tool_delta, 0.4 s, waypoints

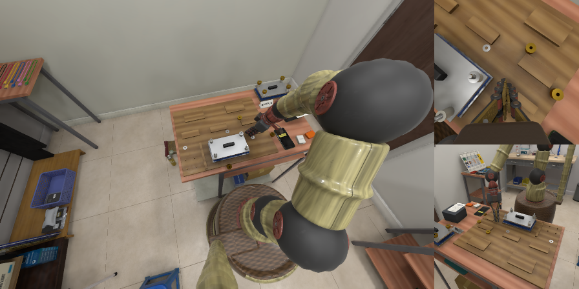R 183 730 469, -28 94 19, 56 0 83, 0. Camera 763, 0 88 47, 100 0 0

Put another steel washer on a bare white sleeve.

R369498454500500500500
